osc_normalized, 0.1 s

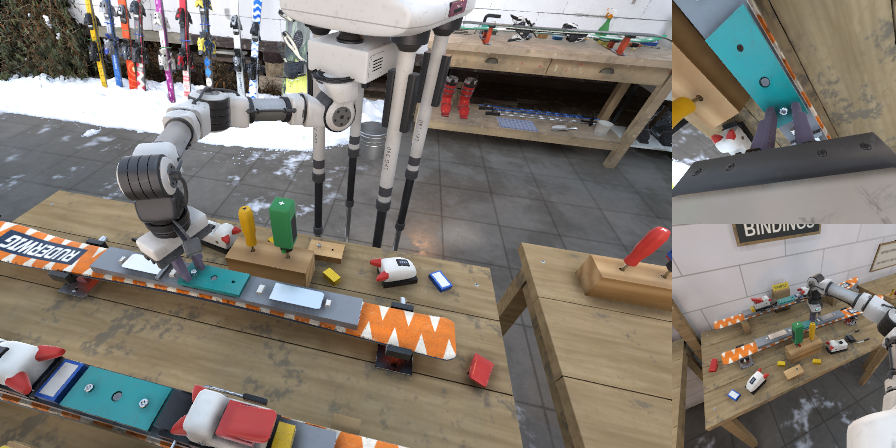R 837 78 110, -2 -1 -100, 100 6 -2, 22. Base. Camera 1003 531 604, -61 -41 -67, -58 82 3

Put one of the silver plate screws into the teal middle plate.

[-0.009, 0.000, 0.044, 0.000, 0.000, 0.000, 0.54, 0.000, 0.000, 0.000]
